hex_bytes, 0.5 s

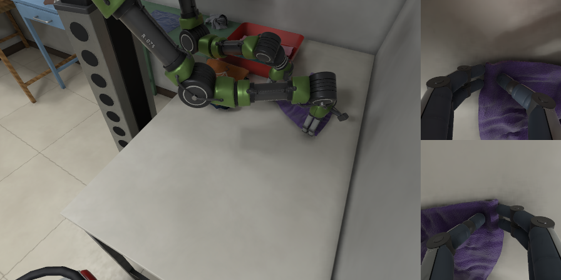R 365 641 610, 4 100 4, -70 6 -71, 16, tips 0 -17 146, 12 16 147, -12 17 147. L 268 641 796, 5 100 2, 95 -6 31, 16, tips 0 17 145, 12 -16 146, -12 -17 146. Base. Camera 659, 0 76 65, 100 0 0

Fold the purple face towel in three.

8097AF8038028007F2FFF80085A7FC8007A98018007AE80180085780E800800800FCB8007B780580084E801800852802800800800
